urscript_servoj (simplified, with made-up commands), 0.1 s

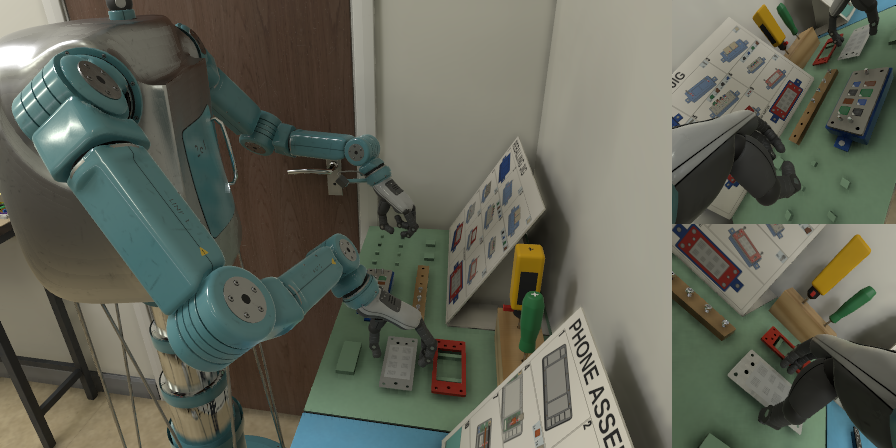R joints 38 32 -78 99 4 -76 90, 431 -156 27, 1 -1 -100, 96 -26 2, 66, tips 15 7 125, 21 88 126, 4 87 125. L joints 27 36 -39 90 50 -53 -12, 481 199 71, 0 0 -100, -77 64 0, 8, tips 18 -31 106, 18 -64 108, 6 -43 74. Torso joints 459. Base. Camera 328 -820 624, 1 89 -45, 100 -4 -6
right: servoj([0.6696, 0.5669, -1.3642, 1.7208, 0.0718, -1.3263, 1.5730])
right: rq_move(80)
right: set_thumb([0.015, 0.007, 0.125])
right: set_index([0.021, 0.088, 0.126])
right: set_middle([0.004, 0.087, 0.125])
left: servoj([0.4705, 0.6274, -0.6757, 1.5742, 0.8687, -0.9269, -0.2057])
left: rq_move(234)
left: set_thumb([0.018, -0.031, 0.106])
left: set_index([0.018, -0.064, 0.108])
left: set_middle([0.006, -0.043, 0.074])
set_torso([0.459])
set_base([0.000, 0.000, 0.0000])

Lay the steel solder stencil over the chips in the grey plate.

right: servoj([0.6503, 0.5556, -1.3682, 1.6818, 0.0448, -1.2892, 1.5877])
right: rq_move(81)
right: set_middle([0.004, 0.088, 0.125])
left: set_thumb([0.018, -0.030, 0.106])
left: set_index([0.017, -0.064, 0.108])
